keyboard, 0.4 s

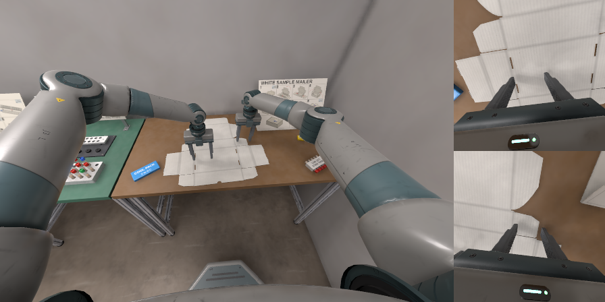R 99 618 658, -8 100 -1, 99 8 13, 64. L -127 607 512, 0 100 -1, 99 0 13, 80. Base. Head -4 47. Camera 646, 0 74 67, 100 0 0

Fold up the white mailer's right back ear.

L> f19
